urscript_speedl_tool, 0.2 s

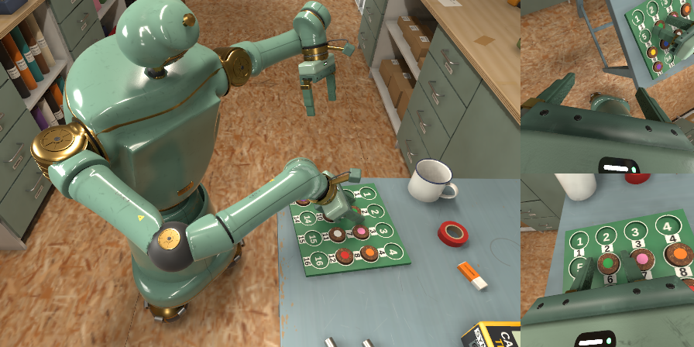R 231 683 523, 70 70 15, 20 0 -98, 48. L 167 557 786, 20 92 -33, -60 -15 -79, 110. Camera 709, 0 73 69, 100 0 0

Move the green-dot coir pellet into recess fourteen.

speedl(in_tool([0.000, 0.000, 0.000, 0.00, 0.00, 0.00]), a=5) # right
rq_move(144) # right
speedl(in_tool([0.000, 0.000, 0.000, 0.00, 0.00, 0.00]), a=5) # left
rq_move(0) # left
